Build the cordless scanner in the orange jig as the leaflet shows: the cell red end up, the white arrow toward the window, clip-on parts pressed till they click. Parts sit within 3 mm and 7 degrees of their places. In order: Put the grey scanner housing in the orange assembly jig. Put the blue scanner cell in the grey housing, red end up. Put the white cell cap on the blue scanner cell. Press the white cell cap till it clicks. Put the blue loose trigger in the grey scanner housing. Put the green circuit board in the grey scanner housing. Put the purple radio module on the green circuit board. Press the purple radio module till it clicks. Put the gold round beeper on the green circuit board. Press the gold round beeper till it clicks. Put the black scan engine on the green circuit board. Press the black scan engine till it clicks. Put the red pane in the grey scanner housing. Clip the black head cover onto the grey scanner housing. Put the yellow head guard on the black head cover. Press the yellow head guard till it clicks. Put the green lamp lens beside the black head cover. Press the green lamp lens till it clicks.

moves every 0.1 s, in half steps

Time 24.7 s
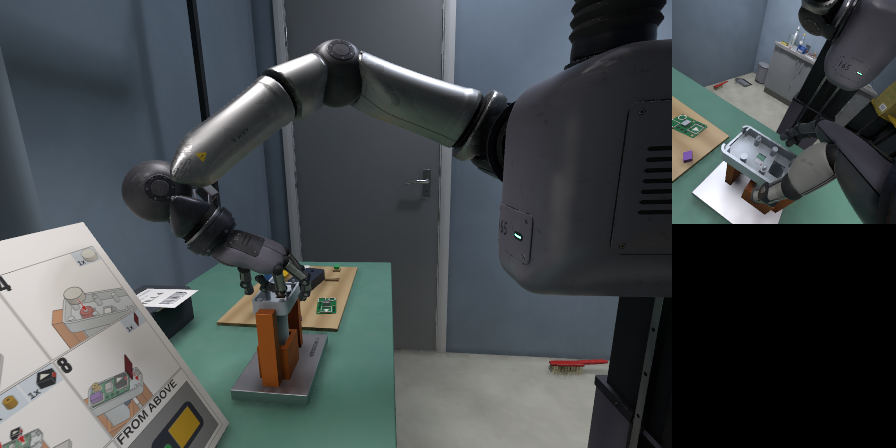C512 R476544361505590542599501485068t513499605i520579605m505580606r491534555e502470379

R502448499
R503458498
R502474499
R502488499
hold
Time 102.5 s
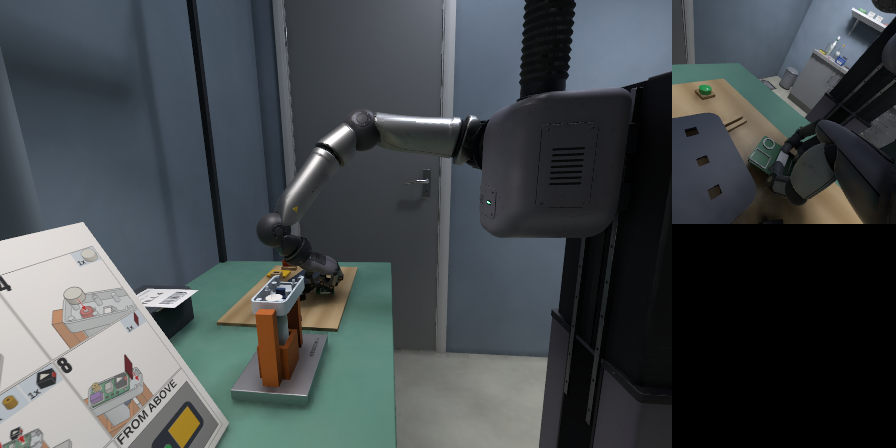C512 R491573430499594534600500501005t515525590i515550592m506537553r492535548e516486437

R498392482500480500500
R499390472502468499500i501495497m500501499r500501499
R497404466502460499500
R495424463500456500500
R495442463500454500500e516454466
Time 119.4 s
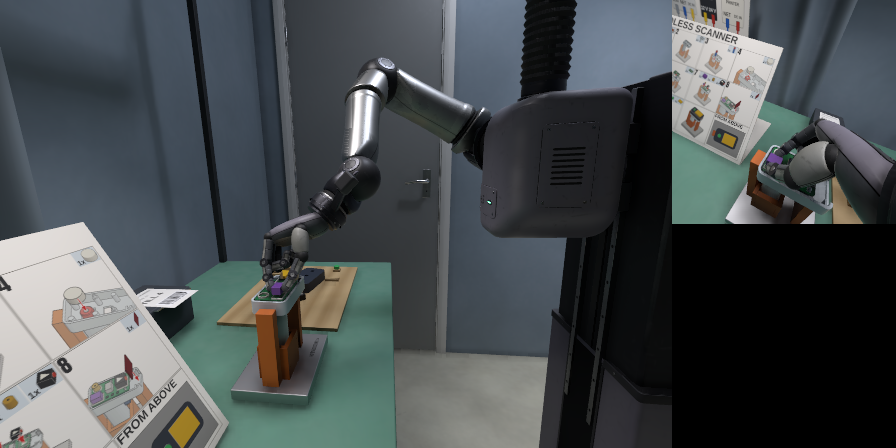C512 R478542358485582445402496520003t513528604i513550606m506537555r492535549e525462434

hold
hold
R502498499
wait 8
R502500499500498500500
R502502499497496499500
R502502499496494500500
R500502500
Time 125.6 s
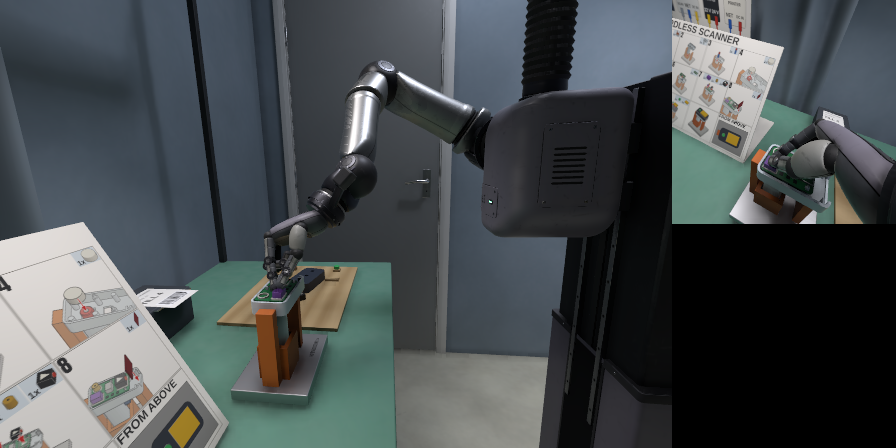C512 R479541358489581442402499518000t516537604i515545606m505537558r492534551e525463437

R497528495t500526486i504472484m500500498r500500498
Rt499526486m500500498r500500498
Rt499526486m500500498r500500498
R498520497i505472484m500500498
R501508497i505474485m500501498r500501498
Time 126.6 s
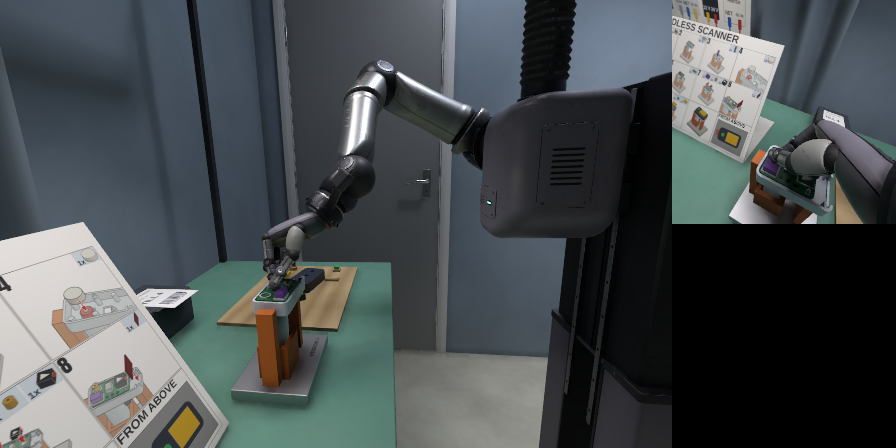C512 R478542358489581443402500518000t522543603i514540604m505538553r492536547e525463436

Rt494520490i504479488m500500499r500501499
R503498498t496516491i503482490
R502494499t495503496i500494496m500499503r500499503
R501490497t493488500i498508501m500498506r500499505
R501488497t493482501i497514502m500499506r500498507
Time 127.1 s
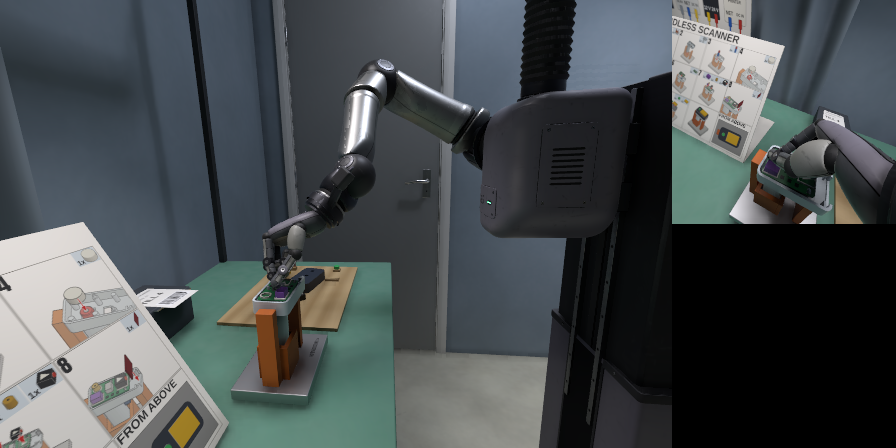C512 R478541358490581443402500518000t521540602i514543604m505537556r492535549e525462436

R501482497t493484501i497512502r500498506
R502472499t496490501m500500502r500499504
R500452500m500500502
R500428500m500500502
R502418499t499500501m500500502
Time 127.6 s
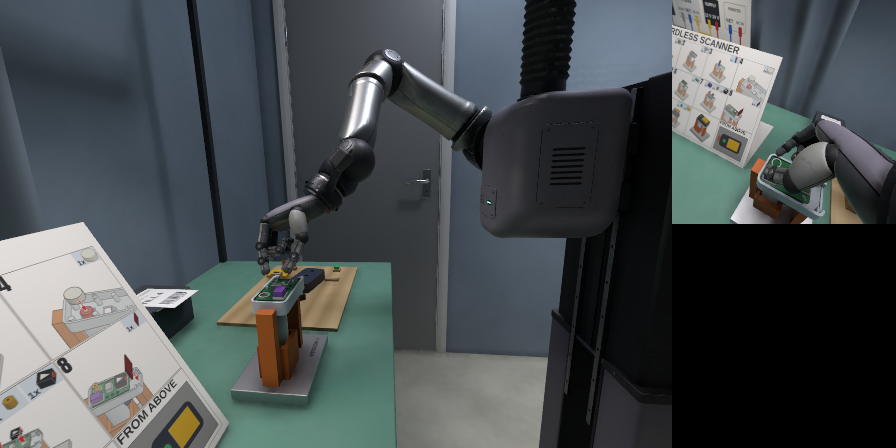C512 R478532358490581443402500518009t514524604i512555606m505536561r492534555e531453436

R502428499m500500502
R502452499
hold
R499492498
Re496504505
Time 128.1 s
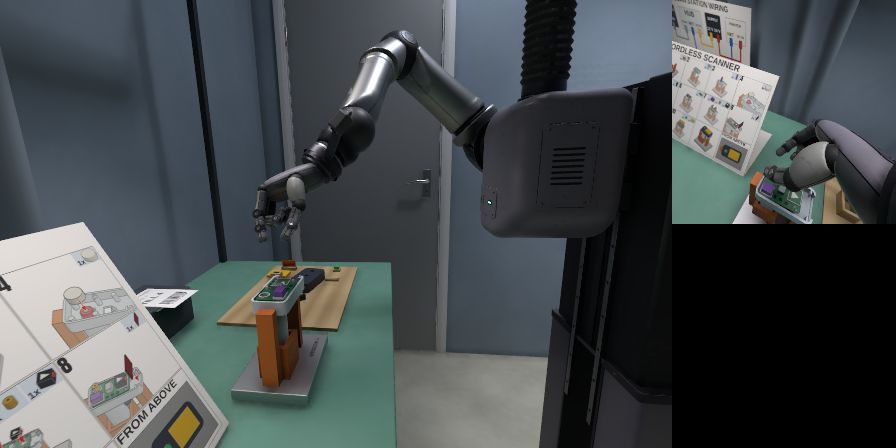C512 R478524358490581443402500518009t513524604i512555607m505536562r492534555e535449435

hold
Rt499501500
hold
B500500503
B499501514
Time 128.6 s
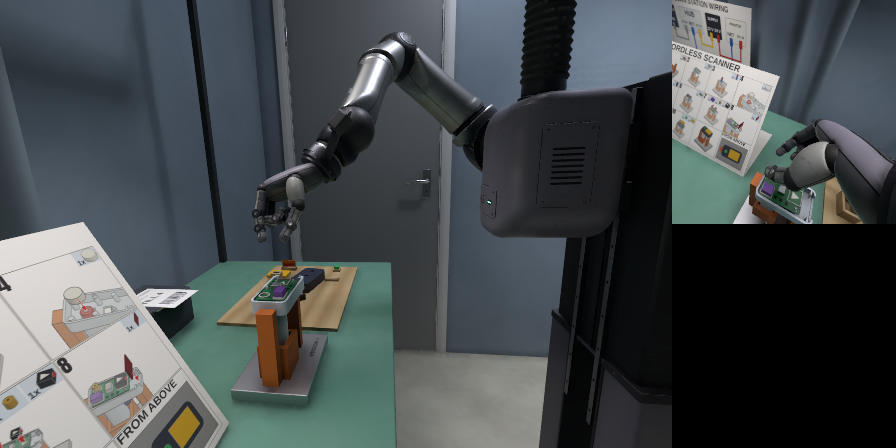C512 R478524357490581443402500518008t513525604i512555607m505536562r492534555e534450436

B499503530
B498505547
B497506560
B497506569
B497506572
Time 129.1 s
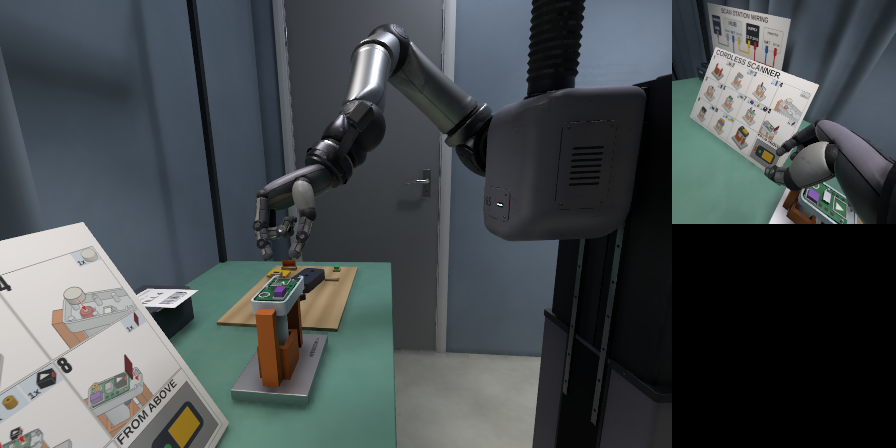C512 R485524335500581442400500501008t513525604i512555607m505536562r492534555e527450422

B497506570
B497506564
B498505553
B498504538
B499502521
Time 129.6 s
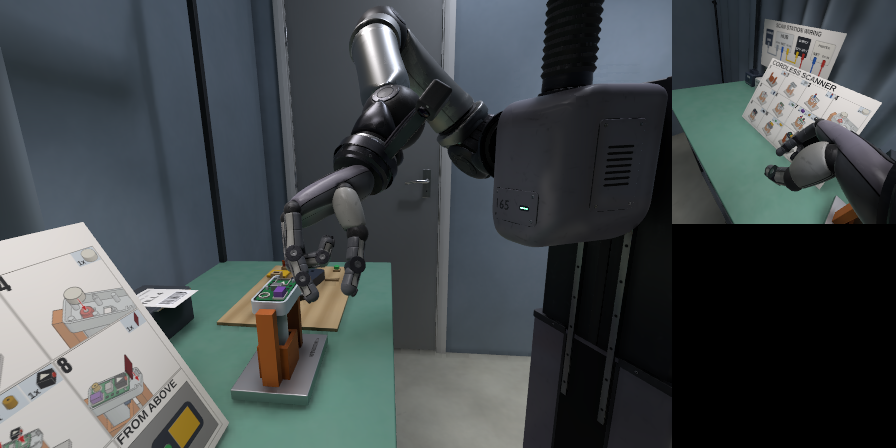C512 R499524311512581443402500480008t513525604i512555607m505536562r492534555e522450405

hold
hold
hold
hold
hold
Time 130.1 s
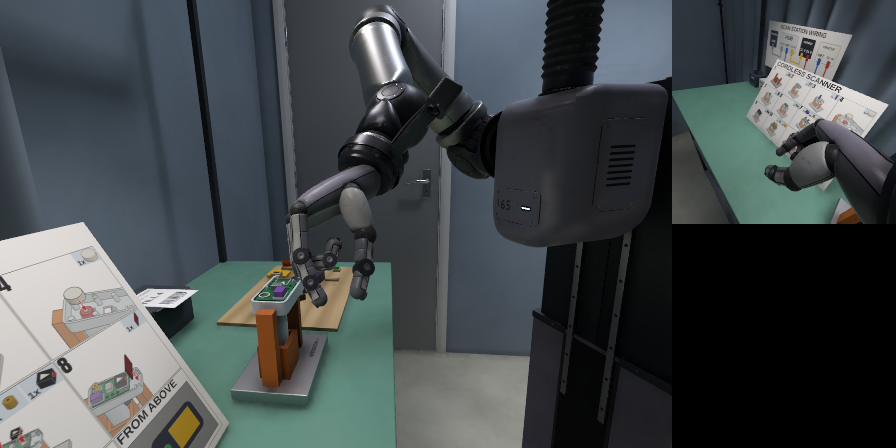C512 R500524310512581443402500479008t513525604i512555607m505536562r492534555e522450404

R500490504500502500500t500497500i498504500
R498482516500506500500t500496500
R493484540500516500500i499503500
R487494565500528500500
R483508587500536500500
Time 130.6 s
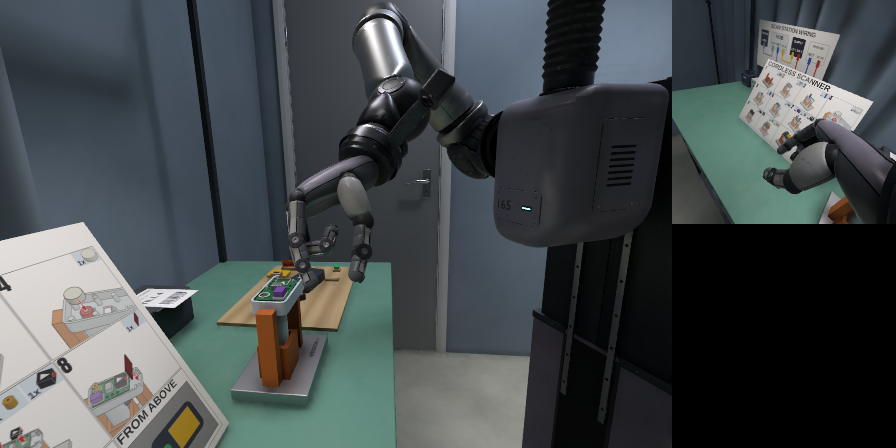C512 R498522315508581442401500487013t512521604i512559607m505536563r492534555e523447408

R479512600500542500500
R479516607501544502500
R479516607503546501500
R479516607503546501500
R479516607502546499500
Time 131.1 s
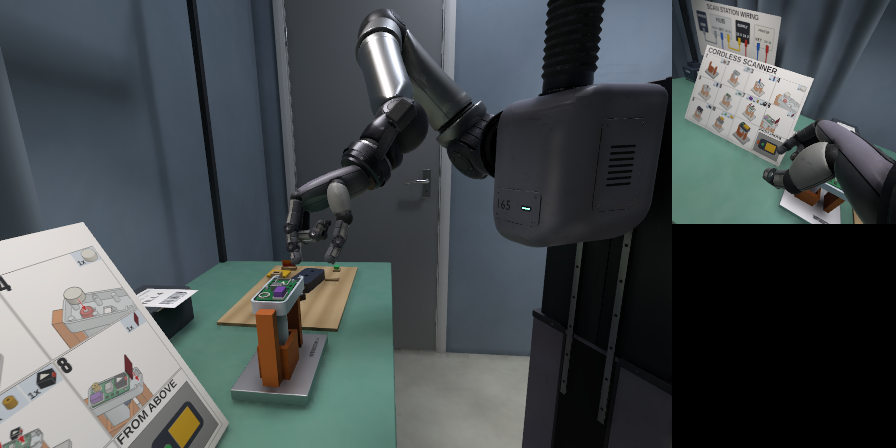C512 R493525338489581443402500519014t512521604i512559607m505536563r492534555e525446418

R477514608500546500500
R477516608500546500500
R476514606500546500500
R478516605502546499500e504508543
R478516605503546501500
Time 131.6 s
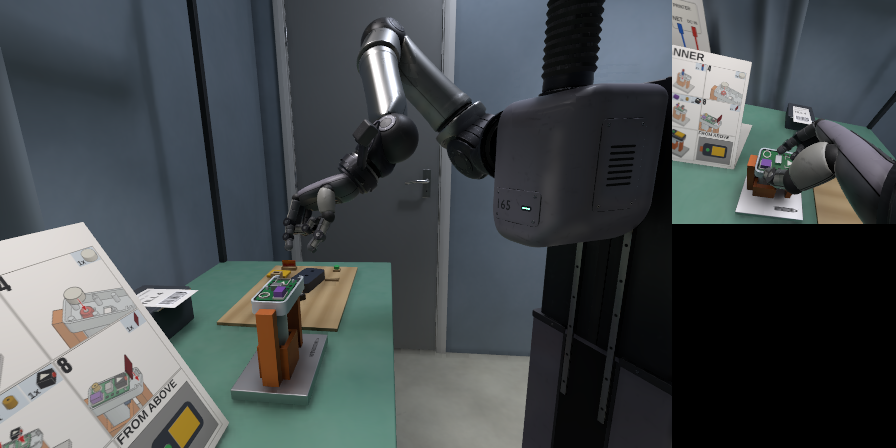C512 R487528361471581449414500551014t512521604i512559607m505536563r492534555e527446428

R478516605503546501500
R478516605503544501500
R476514603502546499500
R476514603502546499500
R476514603500546500500
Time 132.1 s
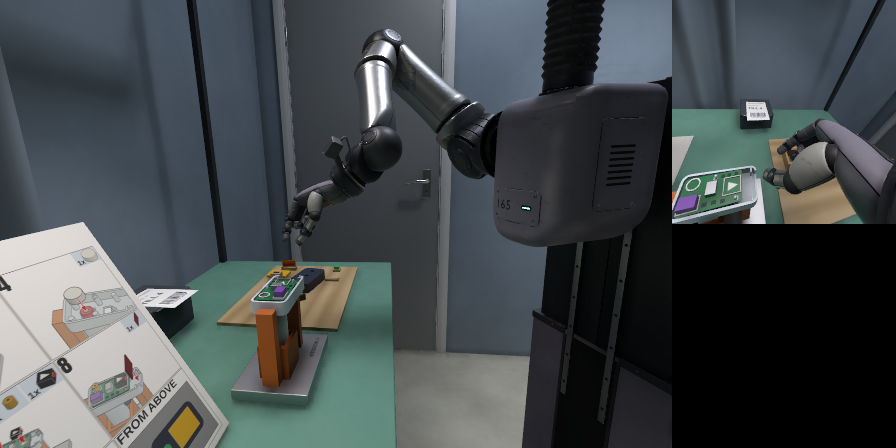C512 R481532385456582463436500576014t512521604i512559607m505536563r492534555e528448437

R476516603500546500500
R475520605500546500500
R474528603502546499500
R471538602503544501500
R470556598503542501500e474538519
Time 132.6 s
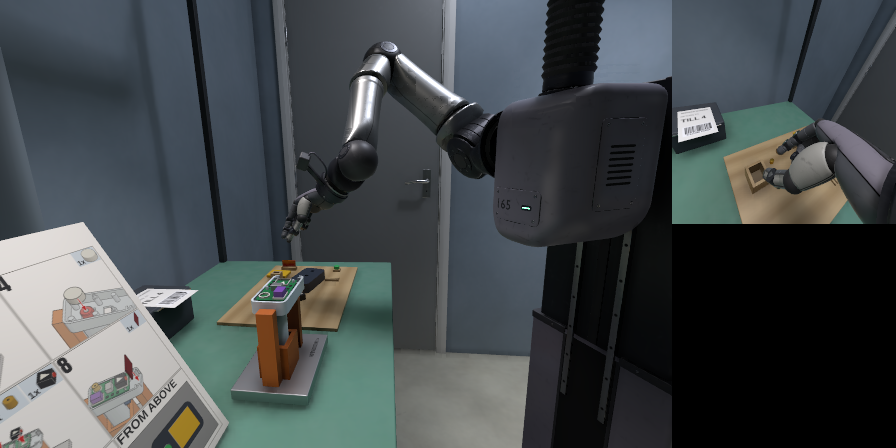C512 R474537408447582479464501593014t512521604i512559607m505536563r492534555e529452444

R469572589501540502500
R469592573500534500500
R469604556500526500500
R475610535502516499500
R480602520501510502500
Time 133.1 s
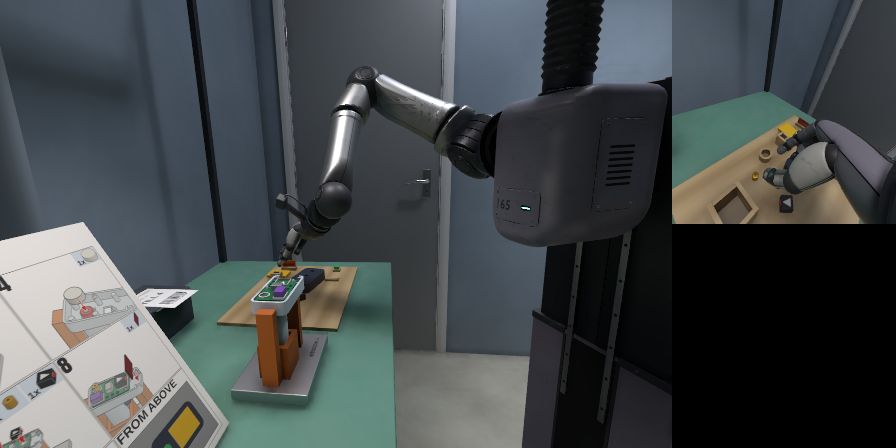C512 R467557424443582492487500599014t512521604i512559607m505536563r492534555e518464444

R488580508
R491554501500502500500
R496528498
R501510497
hold
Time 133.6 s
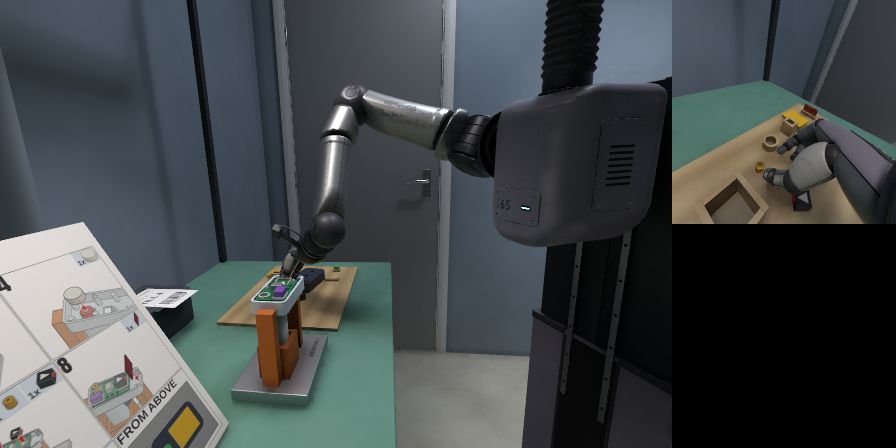C512 R465569425443582494490500599014t512521604i512559607m505536563r492534555e512473440

hold
R502498499
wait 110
R499502498
R496506498
R489516498
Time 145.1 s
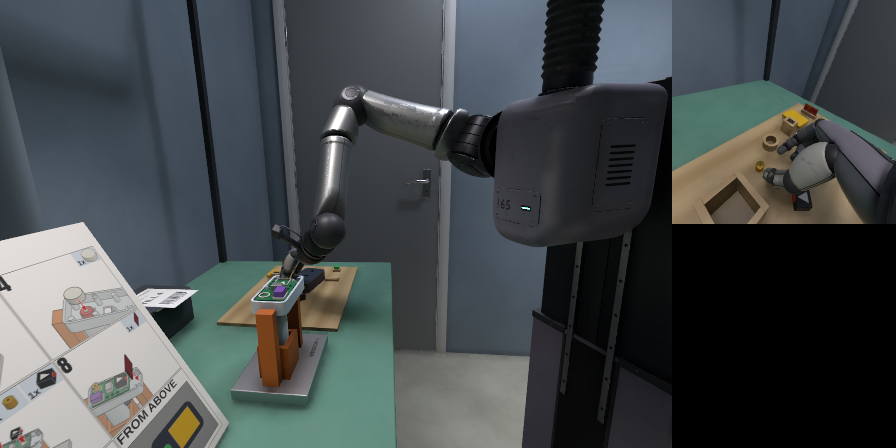C512 R465569425443582494489500599014t512521604i512559607m505536563r492534555e512473440

R484524498
R480528499
R482530498
R486524497
R491516497
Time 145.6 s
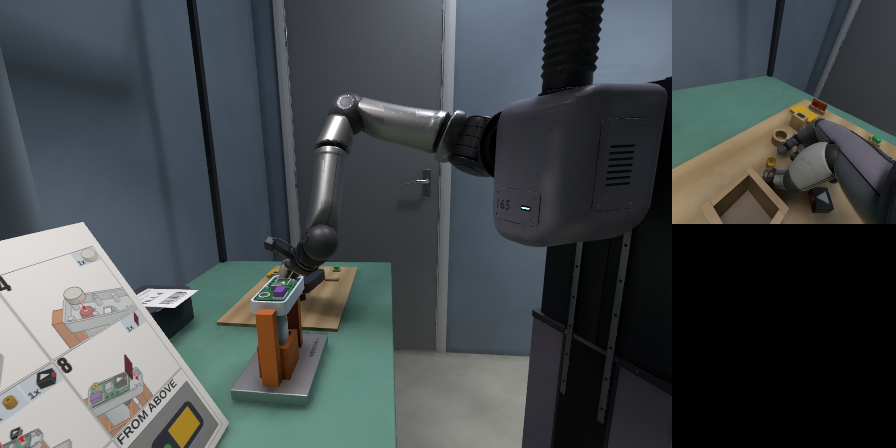C512 R461575425443582494489500599014t512521604i512559607m505536563r492534555e509478437

hold
R499502498
Ri499500499
hold
hold
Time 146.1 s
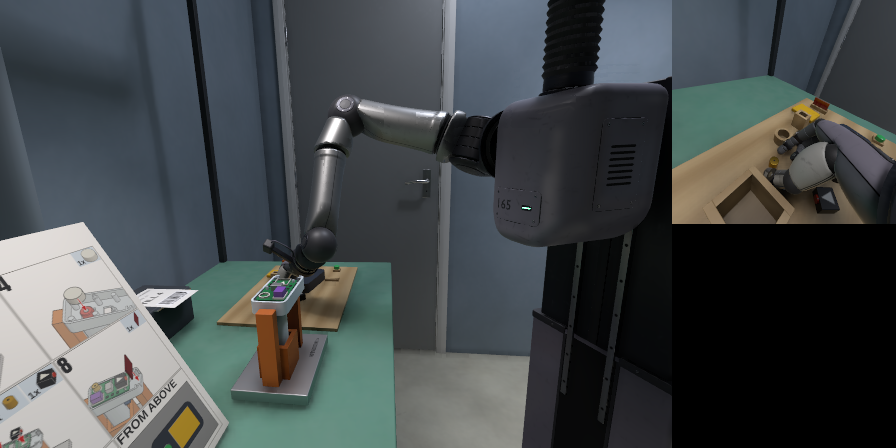C512 R460576425443582494490500599013t512521604i512559606m505536563r492534555e508478437

Rt500504500i499493500
Rt500505500i499494500
Ri500492500
Rt500504500i500491499
Rt500504500i501491499
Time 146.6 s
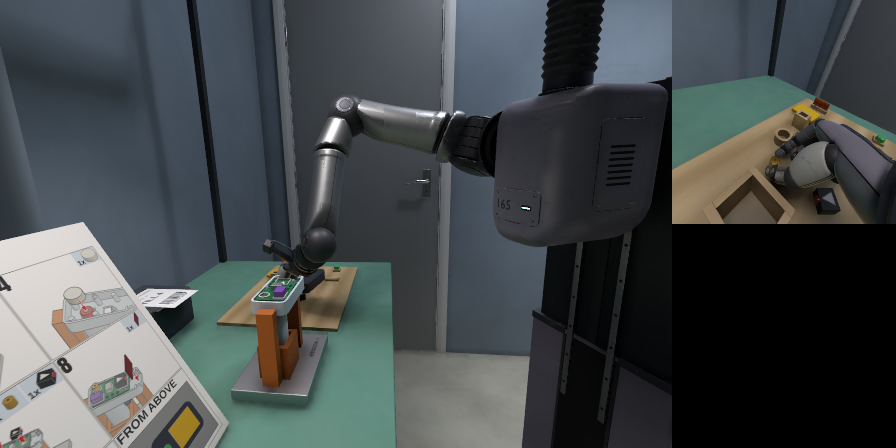C512 R460576425443582494490500599004t513527604i513550606m505536563r492534555e508478437

Rt500504500i501491499
Rt500501500i501495499
Rt500505498i501492497m500500499r500500499
Rt501508497i502490496m500500497r500500497
hold
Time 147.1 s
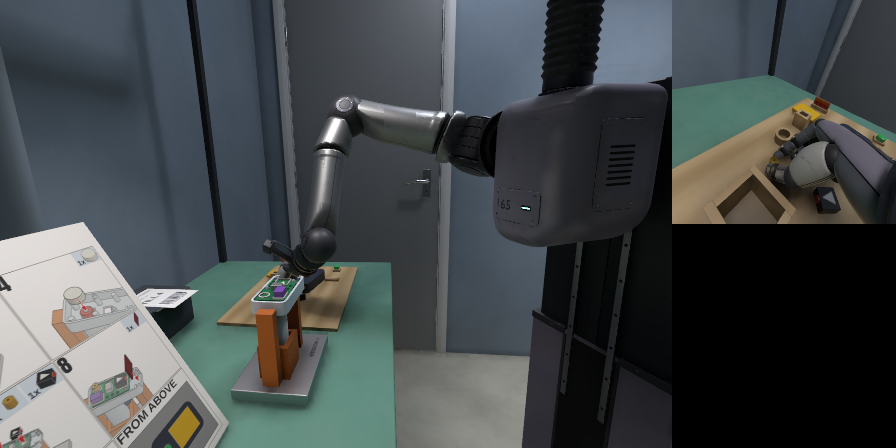C512 R460576425443582494489500599001t513527604i514547606m505536560r492534553e508478437

Rt500505499i501494498m500500497
Rt500503499i501496498m500500497r500500498
hold
Rt500504499r500501498
Rr500501499
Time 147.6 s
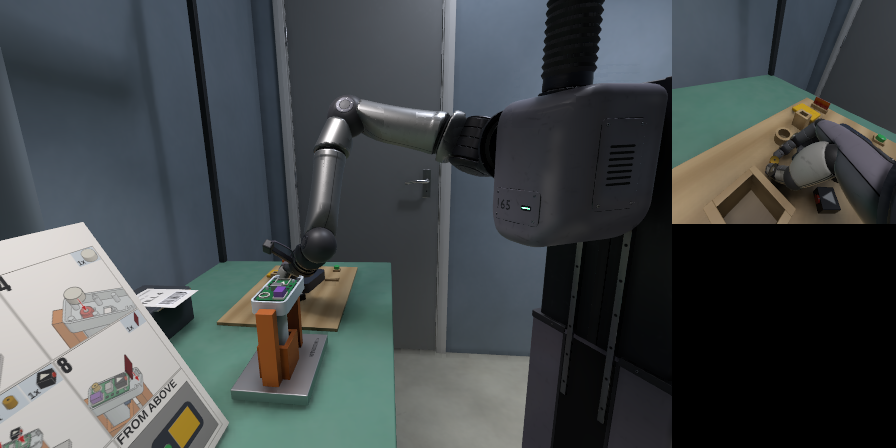C512 R460576425443582494489500599002t513527604i514548605m505537557r492535550e508478437

R501494497
R501486497
R501462497
R502438496
R505408490
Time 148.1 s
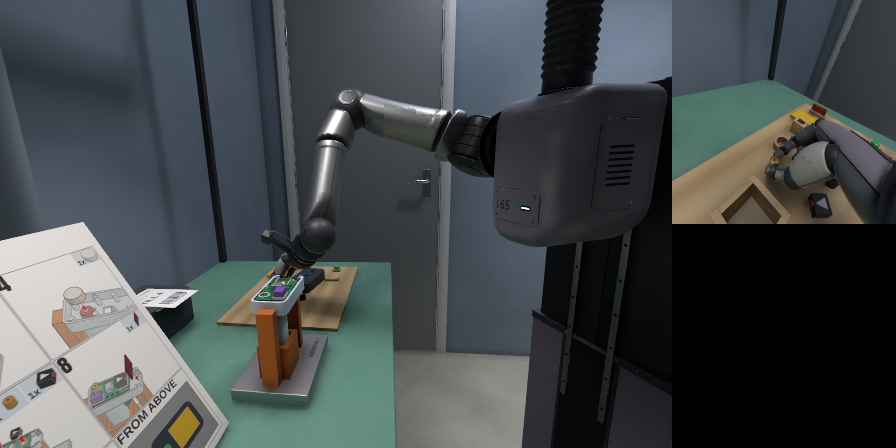C512 R460569425443582494489500599002t513527604i514548605m505536557r492535550e510475438

R507390481501500502500
R509382463501498502500e544430512
R512386445e538438499
R515400421t501506499i500495499
R519416404503496501500t501507498i500494498m500501499
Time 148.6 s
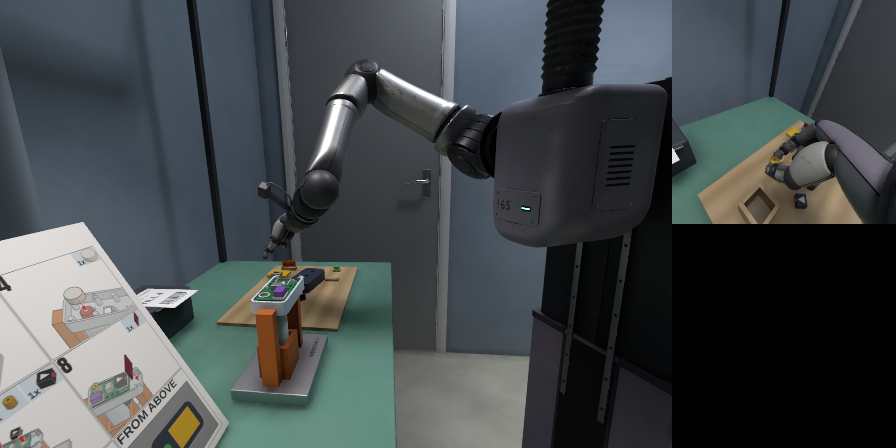C512 R463546414443582493488500599002t513527604i514548606m505537557r492535550e518461439

R521438389t501508498i501493498m500501498r500500499
R523454380503494501500i502491497m500500498r500501498
R524468375t501508497m500500498
R526476374500494500500t500506498i500494498
R526478371500494500500t500504499i499496499
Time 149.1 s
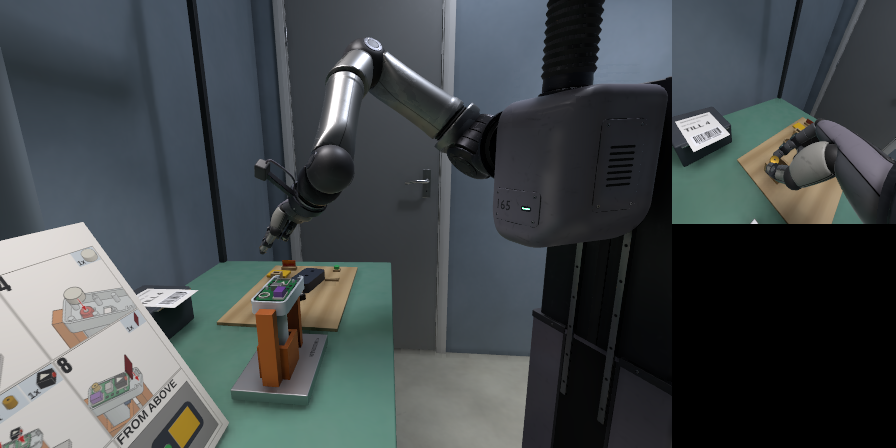C512 R468537389443582493485498599002t513528604i514548606m505537555r492536548e517455423

R526480371502494499500i500496499m500500501r500499501
R526480371503494501500t501504499m500500502r500499502
R526486374
R522506390501496502500
R518530414500496500500
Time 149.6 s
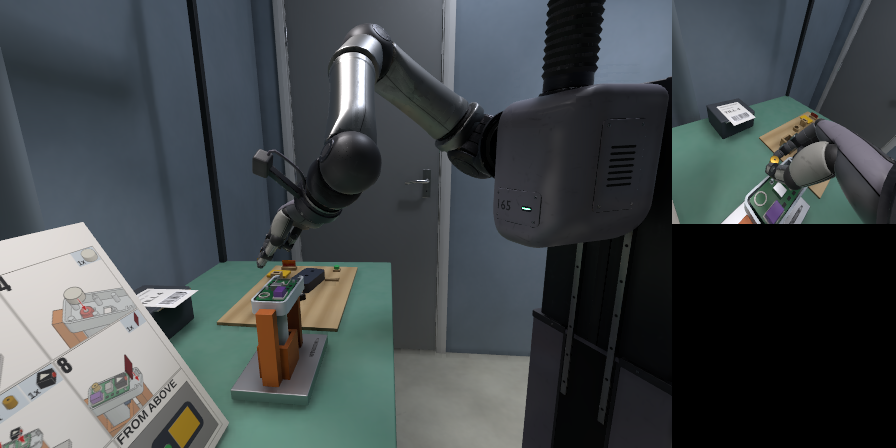C512 R473535363443582492482497598002t513527604i513548606m505537556r492535550e516457402

R512542449
R506538477
R503524493
hold
hold
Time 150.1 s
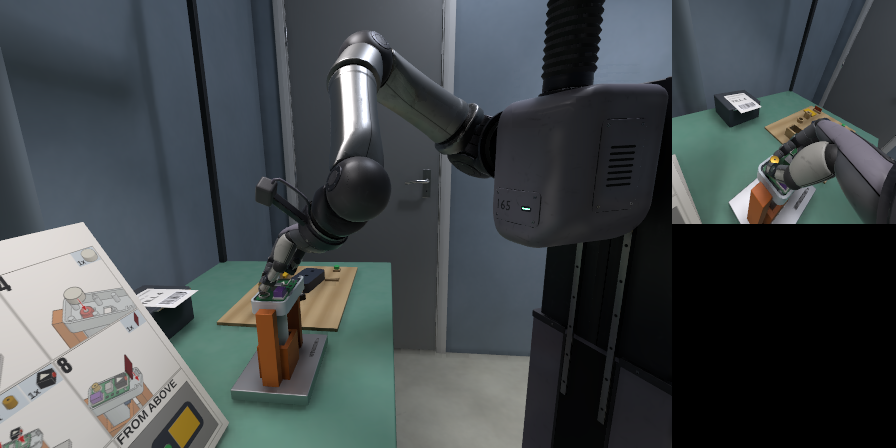C512 R474541358443582491480497598002t513527604i513548606m505537556r492535550e514462395

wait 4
R502498499503500501500
R503500498507500500500
R505502497509500499500
R503504498
R502506499503500501500
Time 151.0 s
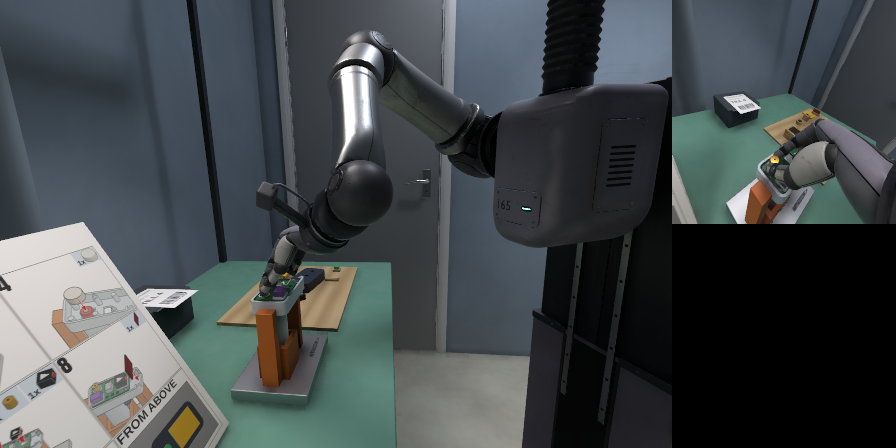C512 R474542358443582494480493598002t513527604i513548606m505537556r492535550e514463394

R501508502
R503510501
hold
hold
hold
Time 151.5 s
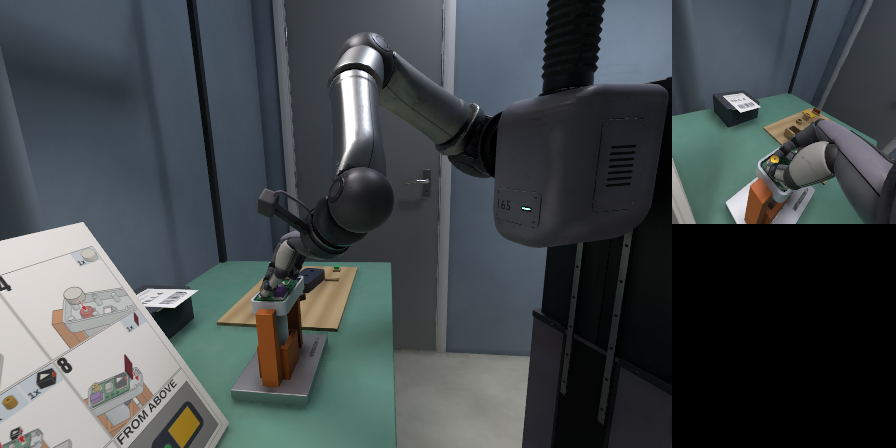C512 R474543358443582494480493598002t514528604i513548606m505537556r492535550e514463393

Rt499502499i500497499
Rt500501500i500499500
Rt500499500i500501500
Rt500497500i500503500
Rt500496500i500503500
hold
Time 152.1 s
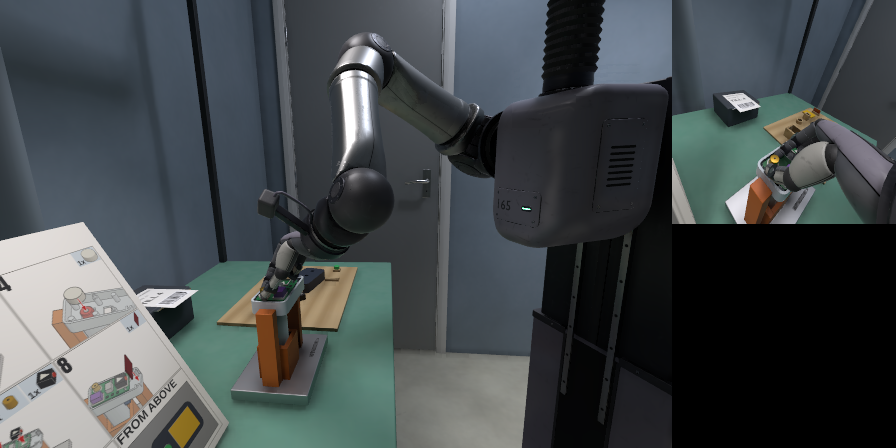C512 R474544358443582494480493598006t514525604i513551606m505537556r492535550e514463393

Rt499500500i499504499m500500502r500499502
hold
hold
Rt500501500i500501500m500500501r500500501
R502492499m500499503r500500502
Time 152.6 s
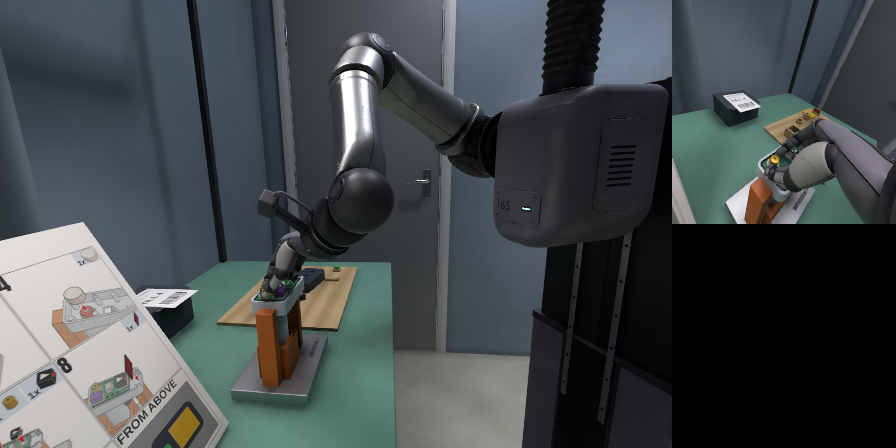C512 R474544358443582494480493598008t513525604i513554605m506537559r492534552e514463393

R502476499r500500503
R500468500497500499500t499500500i500499500m500500503
R500474500489500498500
R500486500486500497500
R500494500489500498500
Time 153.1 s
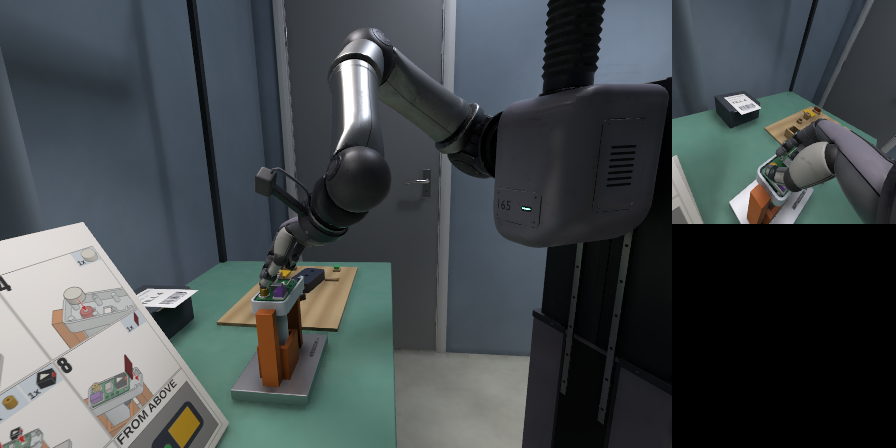C512 R474539358444582490480499598007t512525604i513554605m506537562r492534555e515461396

hold
hold
hold
Rt500503500i500496500
hold
Rt500503500i500496500
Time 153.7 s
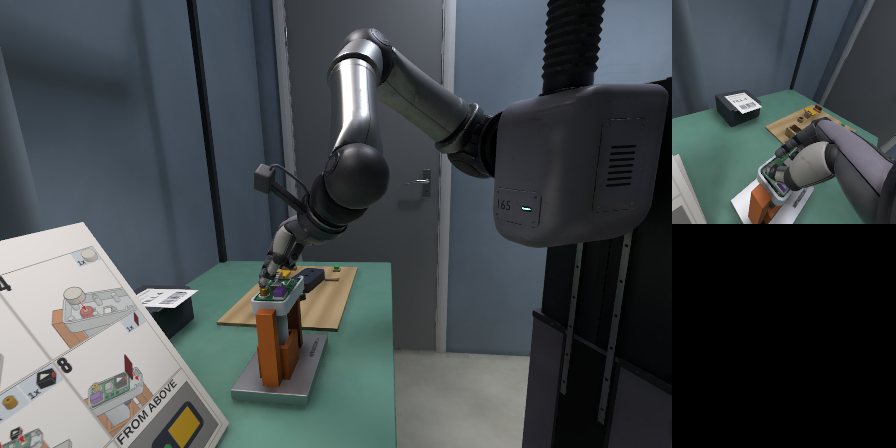C512 R474539358444582489480500598004t513527604i513551605m506537562r492534555e515460397

Rt500503500i501495500
Rt500503500
Rt500503500i501495500
Rt500503501i500495500
Rt500503501
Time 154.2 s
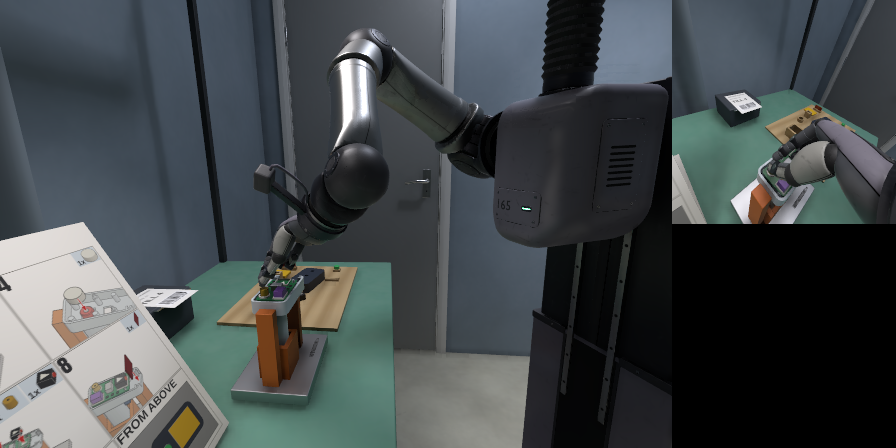C512 R474539358444582489480500598000t513531604i514545606m506537562r492534555e515460397

R502502499t500504500
R502510499t500503499i501497499
R502516499t501512496i502488496m500500499r500500499
R502522499t502515494i503484493m500500497r500500497
R502522499t501506498i501494498
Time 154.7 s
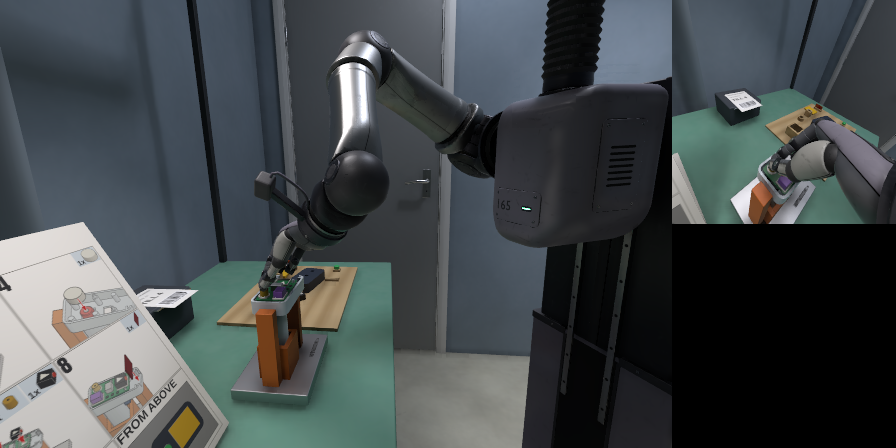C512 R474541358444582489480500598000t513534605i514541605m506537561r492534554e514461397

R503526501t501513495i502488495m500500497
R502528499t502522489i504478488m500500497r500500498
R499528498t502527486i504473484r500500498
Rm500500497r500500498
Rr500500498
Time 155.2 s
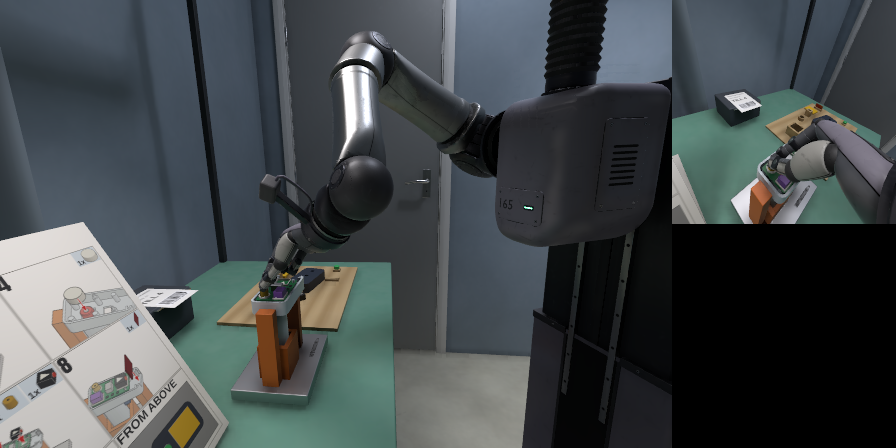C512 R474541358442581489481500598000t515534604i516541605m506537557r492534551e514462396

R499520498m500500498r500500498
R499510498m500500498r500501498
R499502498m500500498
Rm500501498r500501499
Rr500501499
